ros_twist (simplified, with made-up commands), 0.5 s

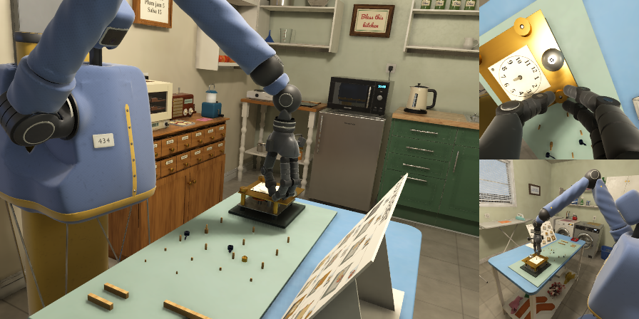R 668 143 103, 0 0 -100, 92 -39 0, 13, tips 0 -19 177, 15 17 178, -15 17 178. Base. Camera 1141 -782 472, -53 81 -26, 82 57 8

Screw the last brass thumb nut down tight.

twist: {linear: {x: 0.002, y: 0.003, z: 0.001}, angular: {x: -0.02, y: 0.00, z: -1.97}}
gripper: {position: 0.000}
thumb: {thumb_x: 0.000, thumb_y: 0.002, thumb_z: -0.001}
index: {index_x: 0.000, index_y: -0.002, index_z: -0.001}
middle: {middle_x: 0.000, middle_y: -0.003, middle_z: 0.000}
cmd_vel: {linear: {x: 0.000, y: 0.000}, angular: {z: 0.000}}
